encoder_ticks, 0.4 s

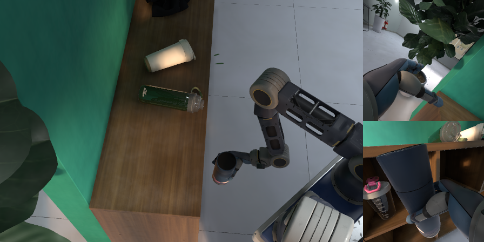R joints -11 78 2 128 -32 -90 46, 558 90 509, 5 84 -55, 99 3 13, 70, tips 11 -2 105, 17 83 106, 3 78 106, -11 78 103. L joints 96 21 -13 147 102 85 -80, 314 477 860, 99 -10 -14, -10 -100 1, 81, tips 13 10 103, 18 -89 104, 3 -89 105, -11 -90 102. Torso joints 313. Camera 174 586 1845, 42 -33 -85, -64 -77 -2
1926,2938,2071,3505,1679,1027,2572,70,11,-2,105,17,83,106,3,78,106,-11,78,103,3142,2286,1897,3717,3210,3017,1134,81,13,10,103,18,-89,104,3,-89,105,-11,-90,102,313

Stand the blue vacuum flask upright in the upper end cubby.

1941,3003,2123,3464,1754,1033,2620,54,13,25,106,16,70,108,3,68,105,-10,72,103,3143,2288,1898,3717,3210,3018,1132,81,13,10,103,18,-89,104,3,-89,105,-11,-90,102,314
